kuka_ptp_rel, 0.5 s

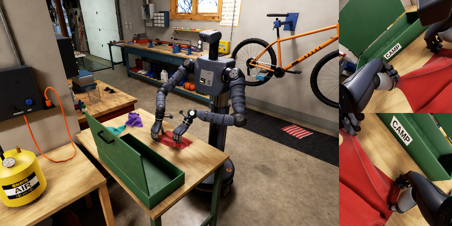R joints 45 23 -62 83 37 -74 37, 545 -85 25, -28 -7 -96, 93 24 -29, 54, tips 15 12 124, 21 80 126, 4 81 125, -12 81 121, -28 84 110. L joints 39 34 -62 106 15 -70 58, 542 101 81, 9 -3 -100, -99 11 -9, 0, tips 15 -50 120, 20 -56 125, 4 -52 124, -12 -50 121, -28 -52 109. Torso joints 765. Base. Camera 1371 953 926, -59 -66 -46, -74 68 -2

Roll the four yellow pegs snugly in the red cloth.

R: PTP_REL {A1 0.10, A2 0.14, A3 0.31, A4 -1.41, A5 -1.37, A6 3.08, A7 -0.86}
R: GRIP(55.8)
L: PTP_REL {A1 1.27, A2 -2.11, A3 -0.21, A4 -6.42, A5 1.92, A6 3.05, A7 -2.81}
L: GRIP(0.2)
